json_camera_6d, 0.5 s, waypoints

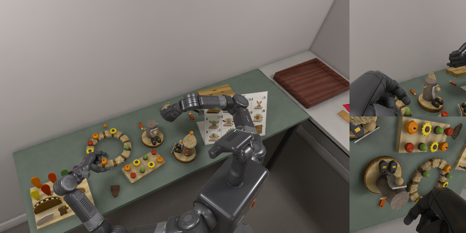R -44 -28 1527, -41 -28 87, -51 86 3, 16, tips 15 25 124, 16 69 125, 7 44 74, -10 40 66, -21 39 60. L -309 207 1267, 63 21 75, 16 91 -38, 27, tips 15 -18 124, 15 -76 126, 6 -44 74, -10 -40 66, -22 -39 60. Base. Camera 1374, 7 -65 -75
{"right": {"position": [-0.044, -0.028, 1.527], "rotation": [0.753, 0.434, 0.495, -0.514, 0.857, 0.031], "gripper": 0.016, "thumb": [0.015, 0.025, 0.124], "index": [0.016, 0.069, 0.125], "middle": [0.007, 0.044, 0.074], "ring": [-0.010, 0.040, 0.066], "little": [-0.021, 0.039, 0.060]}, "left": {"position": [-0.309, 0.207, 1.267], "rotation": [0.763, -0.358, -0.539, 0.158, 0.911, -0.382], "gripper": 0.027, "thumb": [0.015, -0.018, 0.124], "index": [0.015, -0.076, 0.126], "middle": [0.006, -0.044, 0.074], "ring": [-0.010, -0.040, 0.066], "little": [-0.022, -0.039, 0.060]}, "base": [0.000, 0.000, 0.000]}

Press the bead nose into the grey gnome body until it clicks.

{"right": {"position": [-0.046, -0.027, 1.525], "rotation": [0.754, 0.432, 0.495, -0.513, 0.858, 0.034], "gripper": 0.017, "thumb": [0.016, 0.025, 0.124], "index": [0.015, 0.069, 0.125], "middle": [0.007, 0.043, 0.074], "ring": [-0.010, 0.040, 0.066], "little": [-0.021, 0.039, 0.060]}, "left": {"position": [-0.312, 0.210, 1.266], "rotation": [0.760, -0.358, -0.542, 0.158, 0.911, -0.380], "gripper": 0.027, "thumb": [0.015, -0.018, 0.124], "index": [0.015, -0.076, 0.126], "middle": [0.006, -0.044, 0.074], "ring": [-0.010, -0.040, 0.065], "little": [-0.021, -0.039, 0.060]}, "base": [0.000, 0.002, -0.001]}
